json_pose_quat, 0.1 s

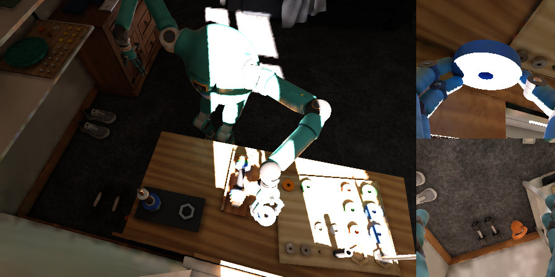R 225 -435 190, -1 -1 -100, 0 100 -1, 126, tips 0 -75 146, 12 74 147, -12 74 147. L 538 578 187, 37 30 -88, -72 69 -7, 64, tips 0 44 145, 12 -41 147, -12 -34 146. Base. Camera 799 519 1181, -37 -30 -88, -56 83 -4
{"right": {"position": [0.225, -0.435, 0.190], "rotation": [0.003, 0.000, -1.000, 0.006], "gripper": 0.126, "thumb": [0.000, -0.075, 0.146], "index": [0.012, 0.074, 0.147], "middle": [-0.012, 0.074, 0.147]}, "left": {"position": [0.538, 0.578, 0.187], "rotation": [0.239, -0.387, 0.888, 0.066], "gripper": 0.064, "thumb": [0.000, 0.044, 0.145], "index": [0.012, -0.041, 0.147], "middle": [-0.012, -0.034, 0.146]}, "base": [0.000, 0.000, 0.000]}

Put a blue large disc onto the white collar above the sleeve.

{"right": {"rotation": [0.002, 0.000, -1.000, 0.005]}, "left": {"position": [0.574, 0.538, 0.205], "rotation": [0.242, -0.344, 0.905, 0.055], "gripper": 0.050, "thumb": [0.000, 0.018, 0.140], "index": [0.012, -0.016, 0.142], "middle": [-0.012, -0.016, 0.142]}}
